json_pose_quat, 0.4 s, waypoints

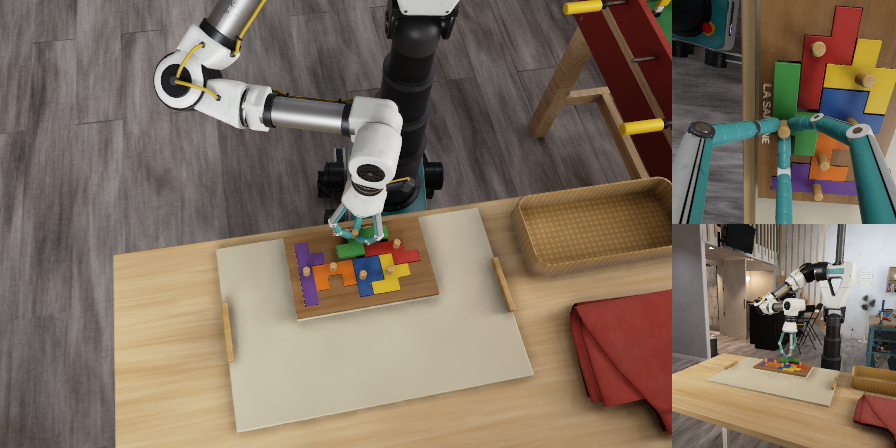R 394 -135 67, -1 -6 -100, 96 -27 1, 8, tips 0 -11 198, 9 5 199, -9 5 199. Base. Camera 960 -214 1199, -46 3 -89, 1 100 3
{"arm": {"position": [0.394, -0.135, 0.067], "rotation": [0.020, 0.797, 0.604, -0.022], "gripper": 0.008, "thumb": [0.000, -0.011, 0.198], "index": [0.009, 0.005, 0.199], "middle": [-0.009, 0.005, 0.199]}, "base": [0.000, 0.000, 0.000]}

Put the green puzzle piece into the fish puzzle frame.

{"arm": {"position": [0.395, -0.134, 0.063], "rotation": [0.022, 0.800, 0.600, -0.014], "gripper": 0.015, "thumb": [0.000, 0.007, 0.192], "index": [-0.014, -0.009, 0.187], "middle": [0.014, -0.010, 0.187]}}
